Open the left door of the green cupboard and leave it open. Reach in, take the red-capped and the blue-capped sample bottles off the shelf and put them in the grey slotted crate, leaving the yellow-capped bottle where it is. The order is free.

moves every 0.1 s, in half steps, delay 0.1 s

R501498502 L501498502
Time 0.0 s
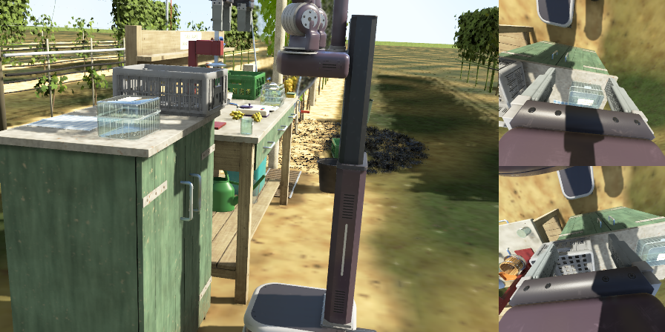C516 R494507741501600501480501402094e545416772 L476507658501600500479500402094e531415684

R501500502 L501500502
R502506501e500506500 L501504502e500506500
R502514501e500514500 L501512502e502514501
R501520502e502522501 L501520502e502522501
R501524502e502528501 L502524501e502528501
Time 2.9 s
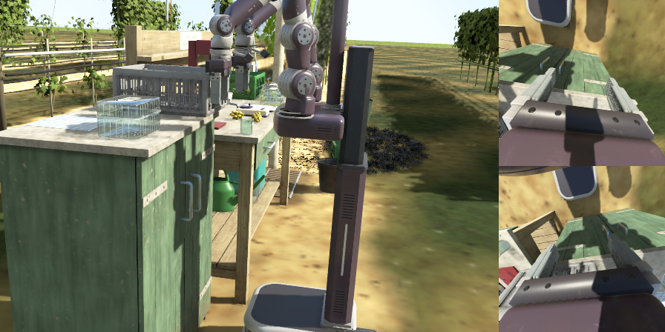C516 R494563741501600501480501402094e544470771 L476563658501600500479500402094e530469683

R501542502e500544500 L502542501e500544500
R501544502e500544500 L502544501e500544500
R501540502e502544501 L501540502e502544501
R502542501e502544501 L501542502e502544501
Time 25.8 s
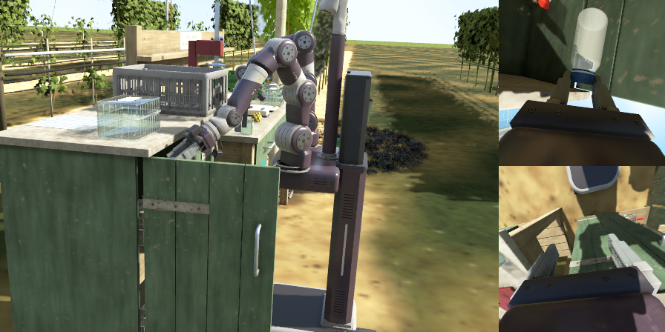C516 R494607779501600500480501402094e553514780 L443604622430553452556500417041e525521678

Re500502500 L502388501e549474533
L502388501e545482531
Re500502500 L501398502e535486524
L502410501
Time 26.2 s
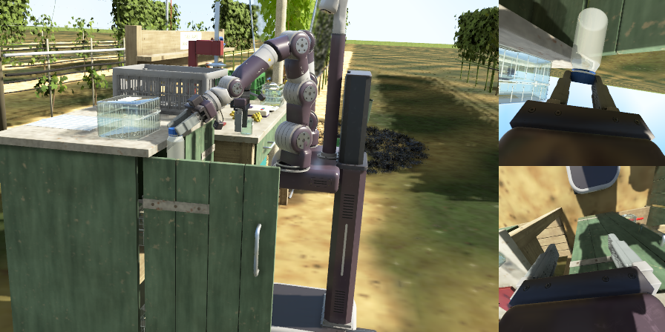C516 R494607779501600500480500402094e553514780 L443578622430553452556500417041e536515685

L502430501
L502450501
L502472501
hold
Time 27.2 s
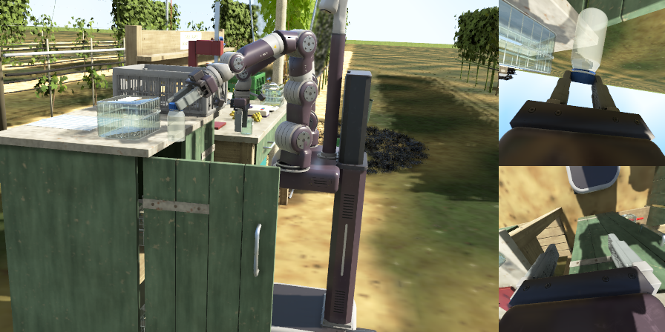C516 R494607779501600500480500402094e552514780 L444562622430553452556500417041e541514688

R500462500e500464500 L502460501e500462500
R502452501e502458501 L501450502e502456501
R502446501e504456499 L501448502e502458501
R501448502e504456501 L502448501e502458501
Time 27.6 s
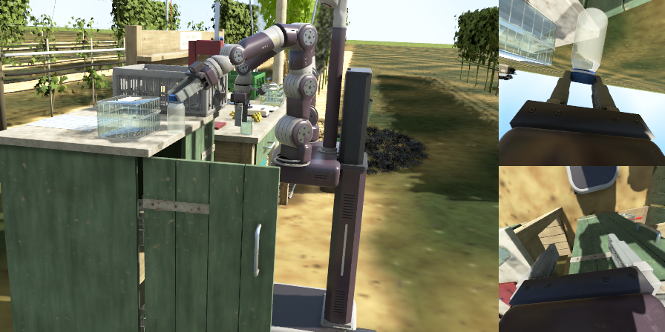C516 R494600779501600500480500402094e553508780 L444555622430553452556500417041e541508688

R501456502e500456500 L502452501e500456500
R502456501e500456500 L502454501e500456500
R500458500e498456499 L499458502e500456500
R500456500e498456499 L501456502e500456500
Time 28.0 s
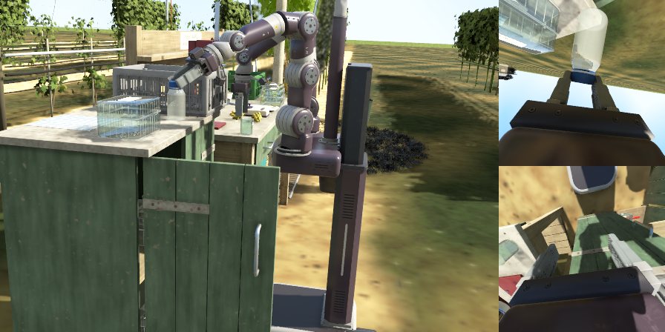C516 R494589779501600500480500402094e554498780 L444545622430553452556500417041e541499688

R499456502e500456500 L502454501e500456500
R502458501e500458500 L502456501e500456500
R502468501e496458501 L502466501e498458499
R502480501e494470500 L499480502e497470497
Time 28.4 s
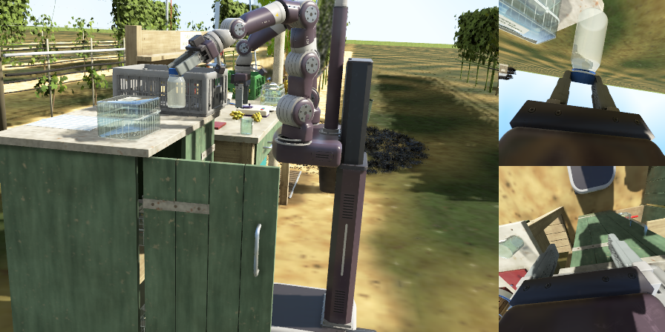C516 R494581779501600500480500402094e553490780 L444536622430553452556500417041e541490688

hold
hold
L502498501
hold
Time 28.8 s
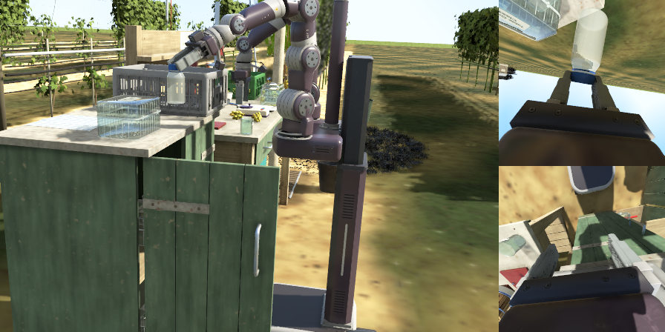C516 R494578779501600500480500402094e553486780 L443534622430553452556500417041e540486688

hold
L499492525500506500500
L494488550500512500500
L488482580500518500500
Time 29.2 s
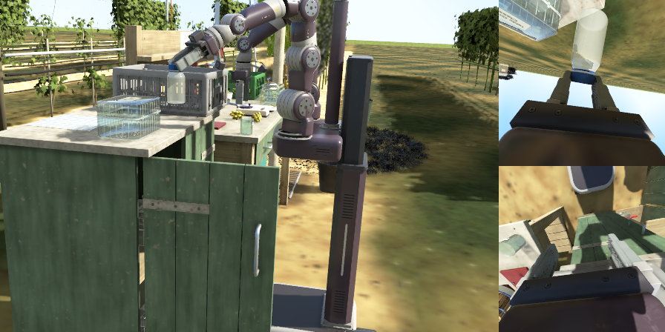C516 R494578779501600500480500402094e553486780 L443533624429553453555500417041e541486689

R501500502 L485480598500522500500
L484478610500528500500
L482476615502530501500
L481476619502532501500
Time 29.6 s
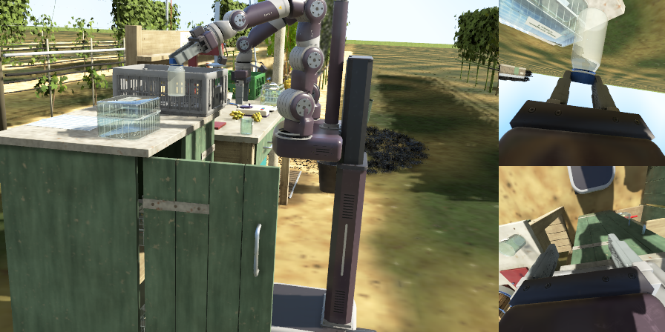C516 R494578779501600500480500402094e553486780 L441530642423553463543499410041e548486692

L483476620502532501500
L483478620502534501500
L482476622502534501500
L483476620500534500500
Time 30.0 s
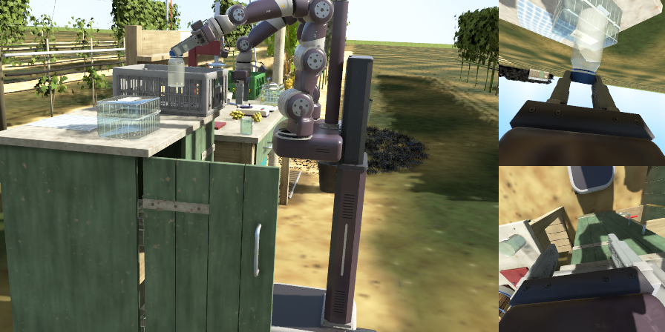C516 R494578779501600500480500402094e553486780 L437525665417553481522500403041e554487691

L483476620500534500500
L485478620502534501500
L485478620502534501500
L485480618502534501500
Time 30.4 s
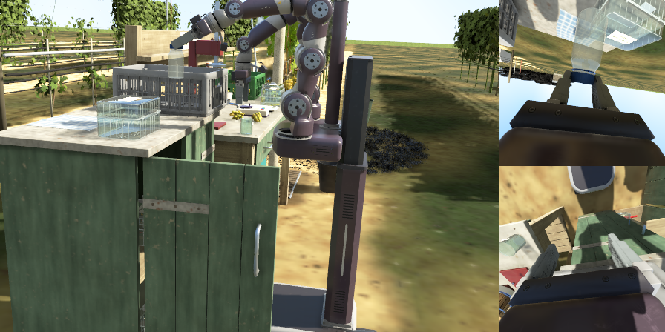C516 R494578779501600500480500402094e553486780 L434521689415553500500500400041e553487688

L487482621500532500500
L487484621500532500500
L487486619502530501500
L487490619502530501500
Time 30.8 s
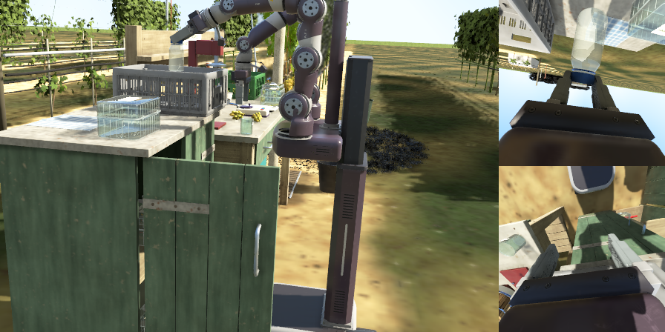C516 R494578779501600500480500402094e553486780 L431517713417553518478499402041e547486686

L487490619502528501500
L488492617502526501500
L488494617502526501500
L487496619502524501500
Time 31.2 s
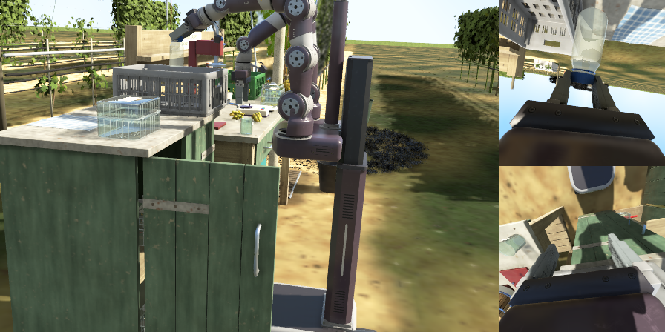C516 R494578779501600500480501402094e553486780 L429516737422553533460500408041e537486689

L488496617502522501500
L488496615502522501500
L490496616501522502500
L488498615501520502500
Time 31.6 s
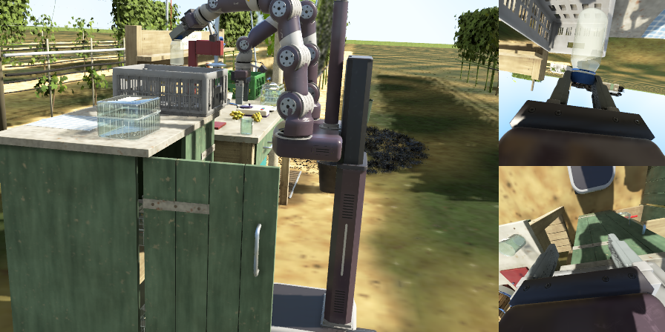C516 R494578779501600500480501402094e553486780 L426515761429554545447500415041e526487697

L488498615500518500500
L488498615502516501500
L489496613502516501500
L489496605501514502500
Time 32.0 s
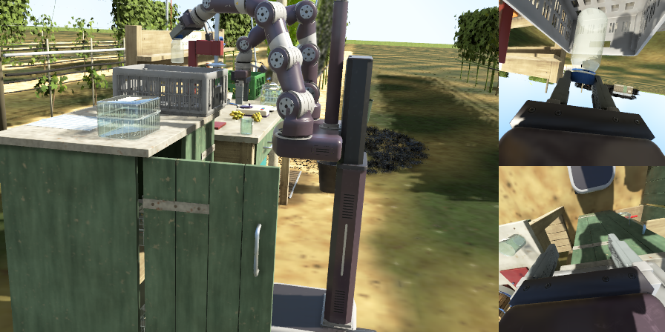C516 R494579779501600500480501402094e553486780 L423516785435554553437500423041e514493709

L490498593501512502500
L492498571501510502500
L497498549502506501500
L499496525502504501500
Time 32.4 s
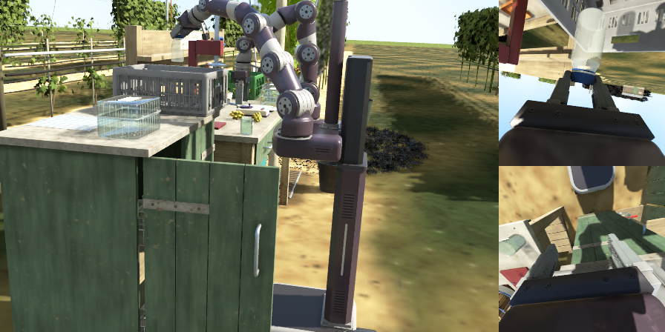C516 R494579779501600500480500402094e553486780 L421516804439554559430500428041e504503723

hold
hold
hold
hold
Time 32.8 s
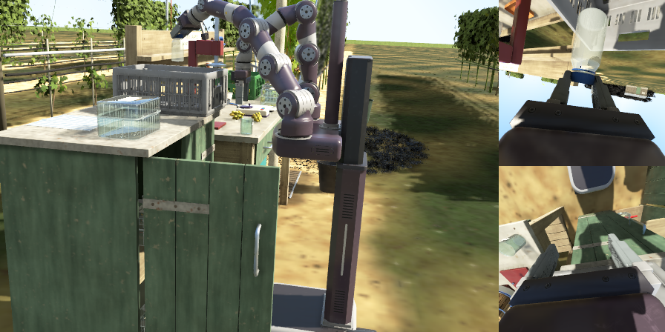C516 R494579779501600500480500402094e553486780 L421516808440553560429500430041e502506726

hold
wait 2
L503518497
L503540497
L501562496
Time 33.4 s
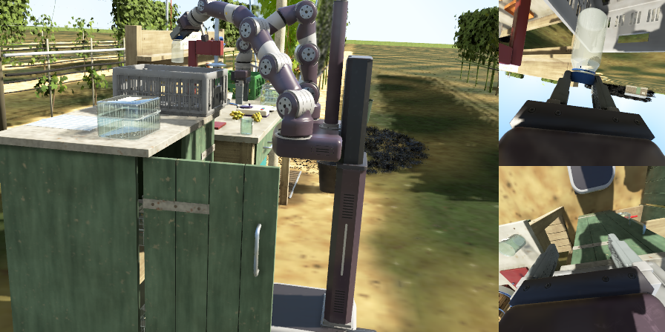C516 R494579779501600500480500402094e553486780 L421519808440553560429500430041e503505725

L501574496
L501586496500498500500
L501590496
L503590497
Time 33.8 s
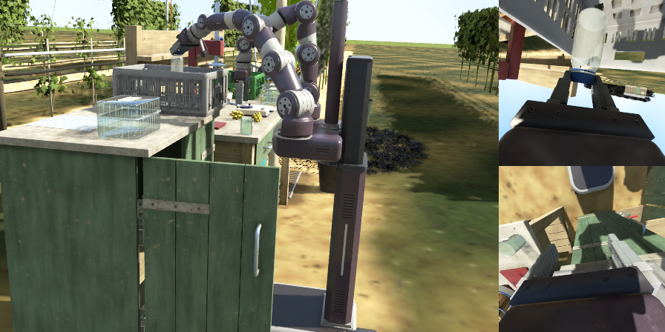C516 R494579779501600500480500402094e553486780 L421535807440553560430500429041e505503723

L502588494
L502580494
L501568496
L502552499
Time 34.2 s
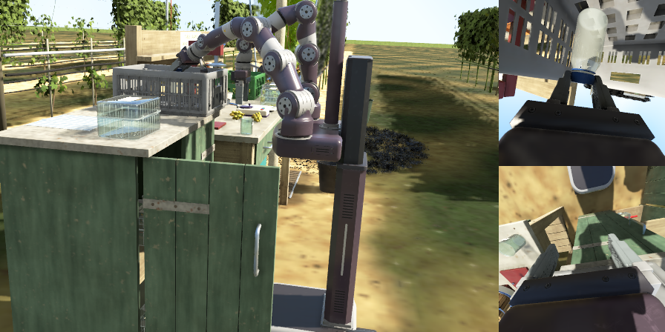C516 R494579779501600500480500402094e553486780 L421553807440553560430500429041e504504724

L502538499
L502528499
L503520497
L503510497
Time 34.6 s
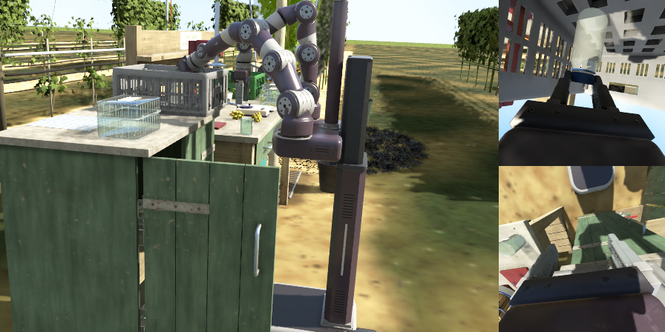C516 R494579779501600500480500402094e553486780 L421561807440553560430500429041e503506725

hold
hold
L502500499500500500517
hold
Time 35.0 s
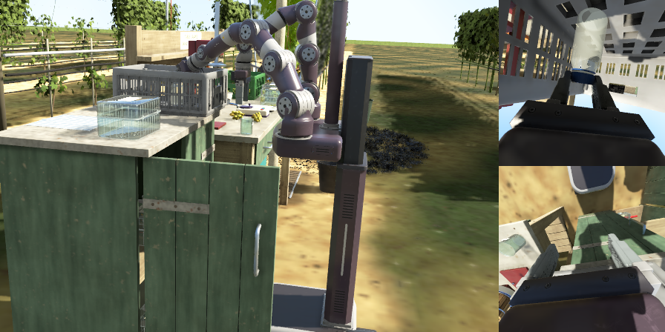C516 R494579779501600500480500402094e553486780 L421561807440553560430500429043e502507725

hold
hold
L502494499
L501474498
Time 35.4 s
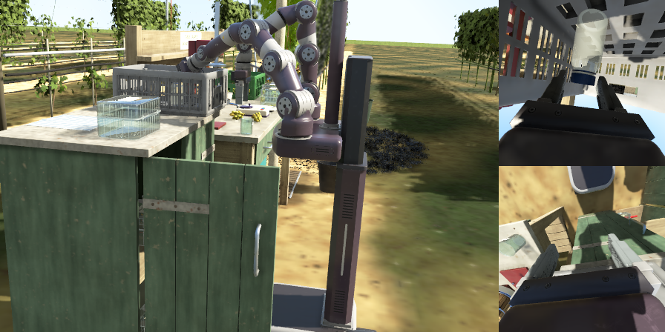C516 R494579779501600500480500402094e553486780 L421562807440553560430500429058e503507725

L501450498
L503424497
L505410491
L506404471500496500500
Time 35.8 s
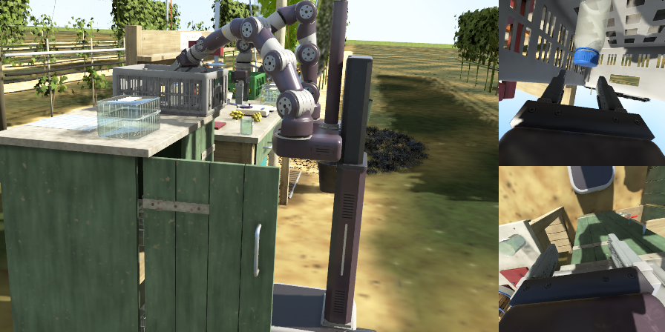C516 R494579779501600500480500402094e553486780 L421551806440553560430500429058e504505724

L509414446500494500500
L513442418500490500500
L515472396500488500500
L516492386498486499500
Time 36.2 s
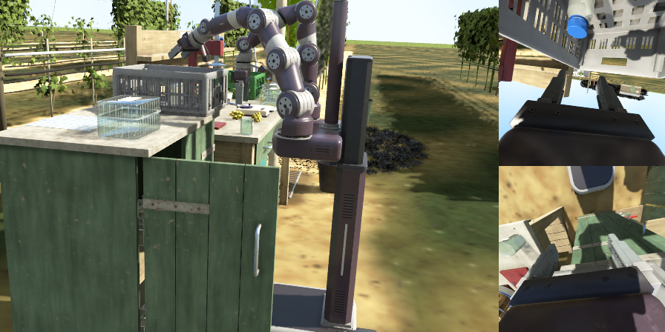C516 R494579779501600500480500402094e553486780 L422536794437552557433500425058e510498716

L514500383498484499500
L514502385498484499500
L516502386501482498500
L516502384501480498500
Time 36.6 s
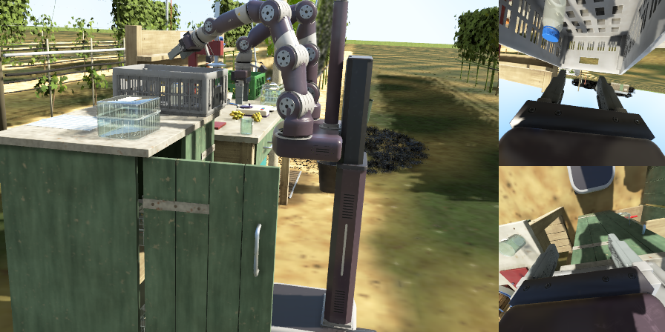C516 R494578779501600500480500402094e553486780 L425535771431552550441500419058e519491703

L515502382498480499500
L515502382498480499500
L515504382498478499500
L514506383498476499500
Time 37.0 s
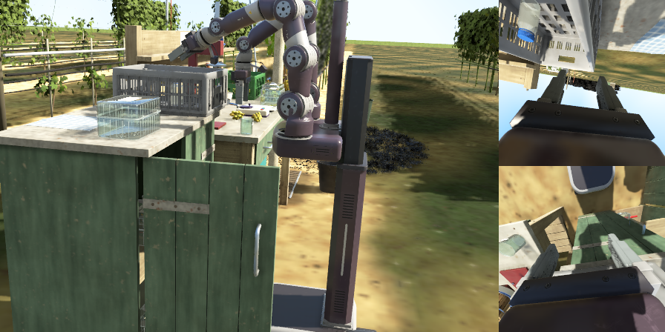C516 R494578779501600500480500402094e553486780 L428535747425552540453501412058e530487693

L513508381498474499500
L513510381500474500500e543492481
Re500500500 L513512379500472500504e539494488
L513516379498472499500e537496494
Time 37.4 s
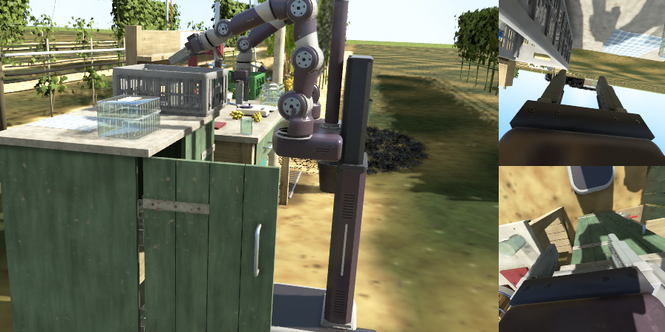C516 R494578779501600500480500402094e552485780 L430536724419552527469501405058e540486688

L513522379499470498500e532502499
L513522379500470500500e526500503
Re500502500 L514526377500468500500e517498505
L514528377498468499500e512500510
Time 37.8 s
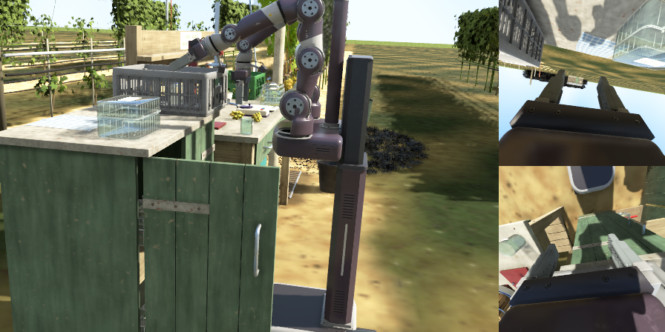C516 R494578779501600500480500402094e552485780 L433540700415552510489501401062e547486687

L516532378498468499500e504500509
L516534378498468501500e495500509
L518534378499466502500e487500509
L518534378499466502500e480500505
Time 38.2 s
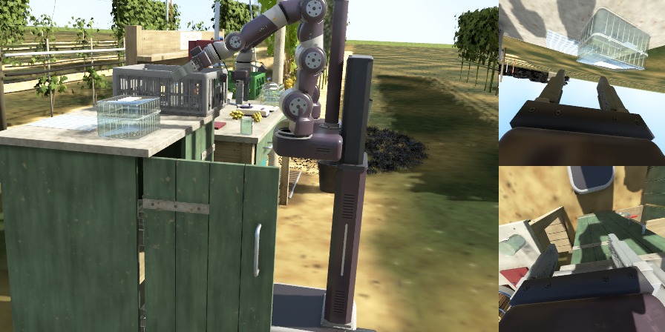C516 R494578779501600500480500402094e552485780 L436547677415552491510500401062e548486688

L518534376500466500500e473498501
L520532377498468499500e466500497
L522532379498468501500e462500489
L521532381498468501500e457502482
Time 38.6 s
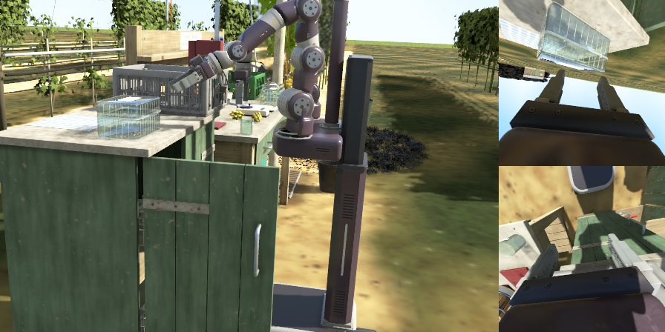C516 R494578779501600500480500402094e552485780 L439553654419551473532501405062e543486689

L521532383498470501500e453504474
L520530391498472501500e454506470
L518528405499476502500e461506470
L517520426500480500500e468506472
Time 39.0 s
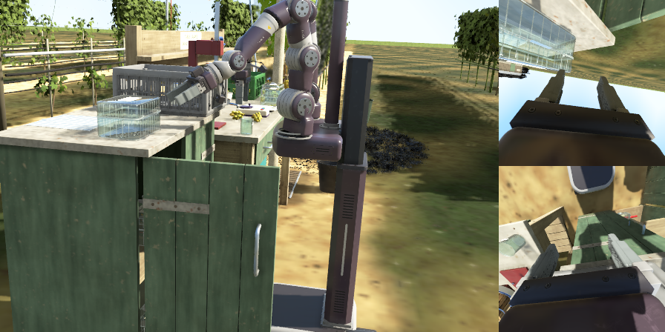C516 R494578779501600500480500402094e552485780 L442560631425550457550500413062e534487684

L513514447498486499500e479504479
L508506471e487502488
Le495502495
hold
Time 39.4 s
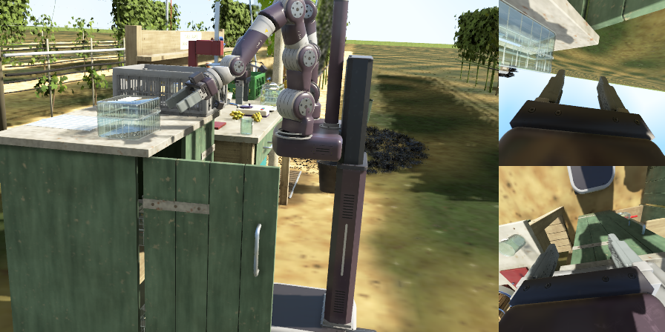C516 R494578779501600500480500402094e552485780 L443563622428550452556500417062e529488680

hold
hold
hold
L501500502
hold
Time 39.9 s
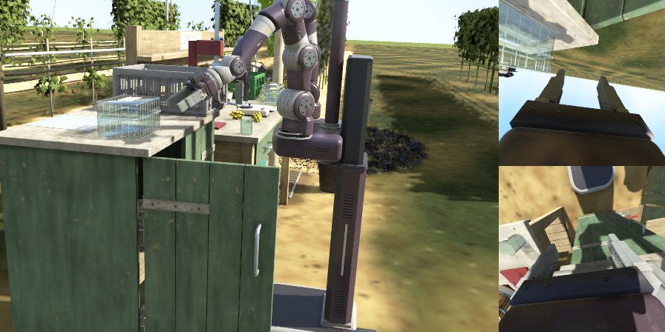C516 R494578779501600500480500402094e552485780 L444563622428550451556500417062e529488680

L501498502
hold
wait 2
R500502500e502506501 L501502502e498502499
R500510500e502514501 L501508502e498508499
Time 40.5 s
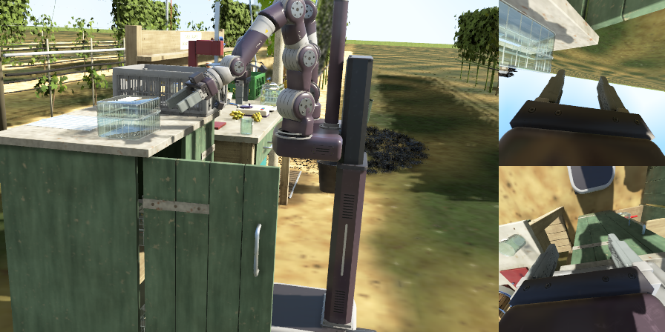C516 R494578779501600500480500402094e552485780 L444563622428550451556500417062e529488680

R502518501e502520501 L502518501e500518500
R501524502e502526501 L502524501e500526500
R501530502e500532500 L502530501e500534500
R502538501e498538499 L501538502e498538499
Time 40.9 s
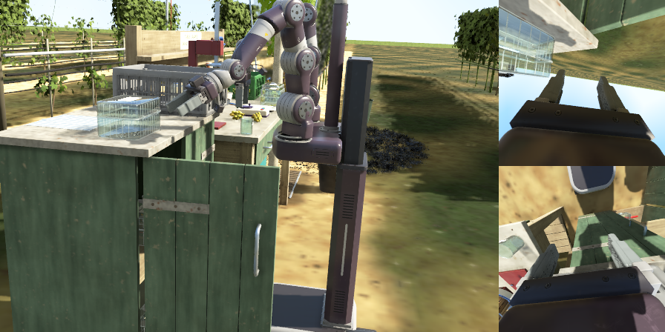C516 R494582779501600500480500402094e552489780 L444566622428550451556500417062e529491680

R502546501e496540499 L500544500e495540496
R500550500e494542500 L500550500e493542496
R499546502e496542499 L502546501e497544497
R502540501e500542500 L501540502e500542500
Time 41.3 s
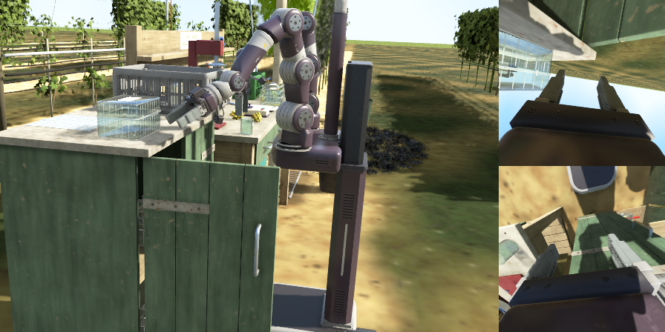C516 R494590779501600500480500402094e552497780 L444574622428550451556500417062e528499679

R502538501e502540501 L501536502e502540501
R502540501e500540500 L501540502e500542500
R501542502e500540500 L502540501e500542500
R501540502e500540500 L502538501e500540500
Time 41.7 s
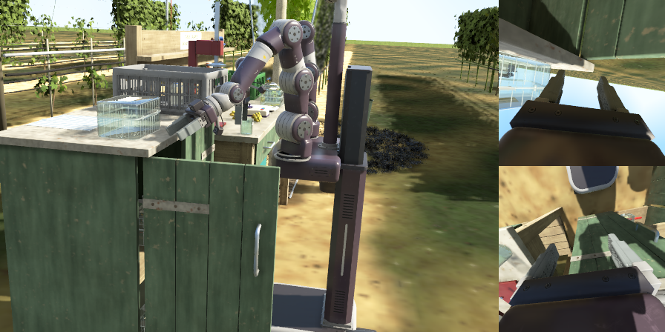C516 R494600779501600500480500402094e551506780 L444585622428550451556500417062e528508679

R502536501e502540501 L502536501e500538500
R502536501e502540501 L502536501e500540500
R502538501e502540501 L502538501e502540501
R501538502e500540500 L500536500e502542501
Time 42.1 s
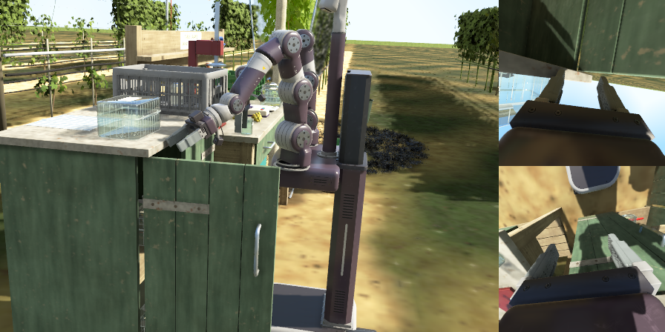C516 R494608779501600500480500402094e552514780 L444593622428550451556500417062e528516679

R500538500e500540500 L499538502e500540500
R500540500e500540500 L501538502e500540500
R502540501e500540500 L502540501e500540500
R501538502e500540500 L502538501e500540500
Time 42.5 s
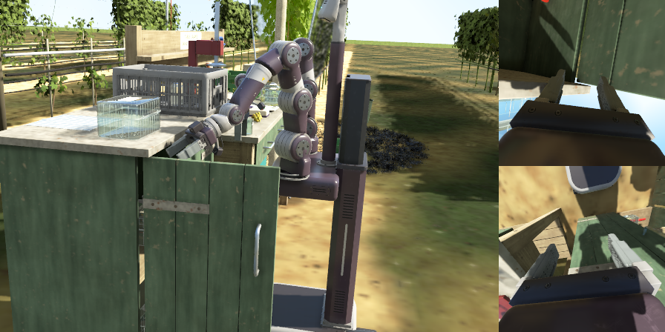C516 R494617779501600500480500402094e552523780 L444601622428550451556500417062e528525679

R501540502e500540500 L502538501e500540500
R502540501e500540500 L501538502e500540500
R502540501e500540500 L502540501e498540499
R500540500e500540500 L502540501e498540499
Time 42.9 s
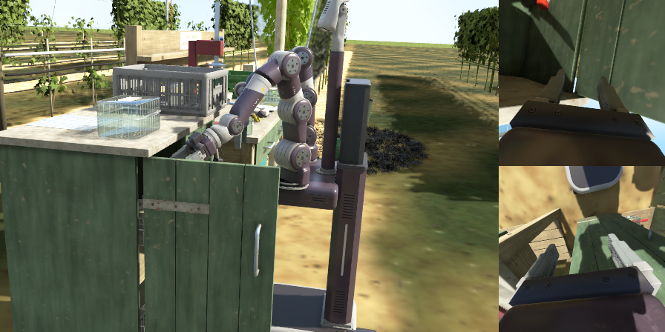C516 R494625779501600500480500402094e552531780 L444610622428550451556500417062e528533679

R500538500e500540500 L500538500e500540500
R500538500e500540500 L499538502e500540500
R501538502e500540500 L501536502e502540501
R501538502e502540501 L502536501e502540501
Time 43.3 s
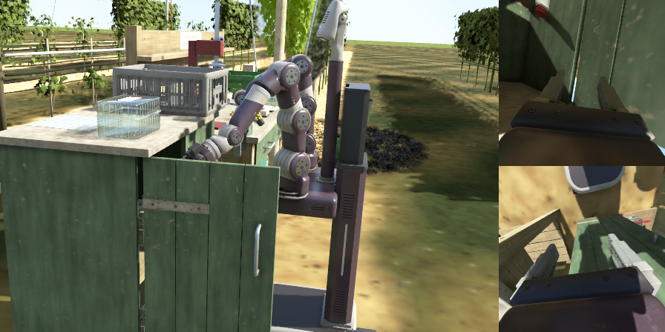C516 R494634779501600500480500402094e551539780 L444618622428550451556500417062e527541679

R502540501e500542500 L502538501e500542500
R500538500e500542500 L502538501e500540500
R500540500e500542500 L502540501e500542500
R502540501e500540500 L500538500e500542500
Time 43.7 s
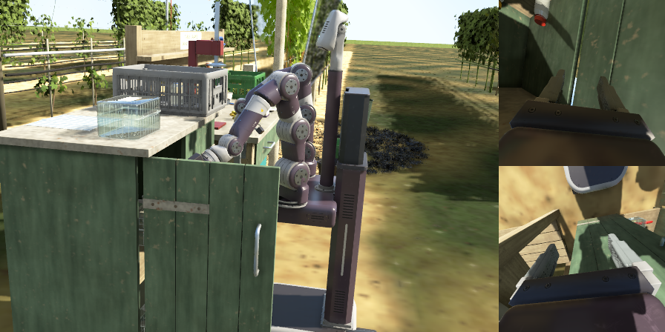C516 R494642779501600500480500402094e552548780 L444626622428550451556500417062e528550679

R502540501e500540500 L499538502e500542500
R502540501e500540500 L501540502e498540499
R502538501e500540500 L502538501e500540500
R499538502e500540500 L502538501e500540500
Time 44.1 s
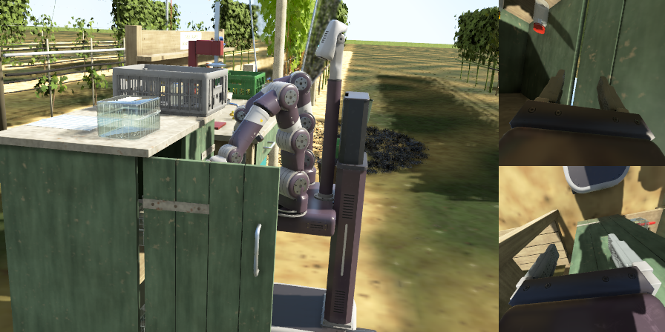C516 R494651779501600500480500402094e552556780 L444635622428550451556500417062e528558679

R499538502e500540500 L502536501e500540500
R502538501e500540500 L499538502e500540500
R502538501e502540501 L500538500e500540500
R502534501e502540501 L502534501e503540503
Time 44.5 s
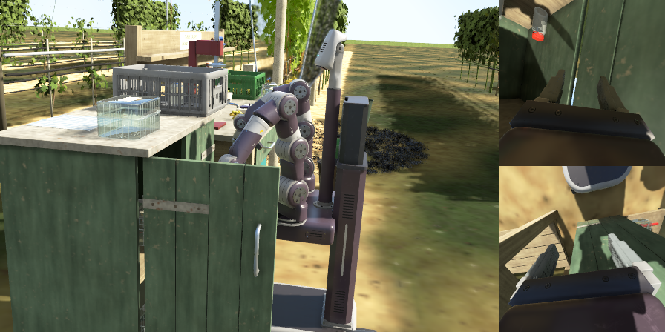C516 R494659779501600500480500402094e552565780 L444643622428550451556500417062e528567679

R500528500e506540500 L502528501e507538504
R500520500e504532499 L502518501e505530504
R502514501e502518501 L502512501e501518502
R501506502 L500504500
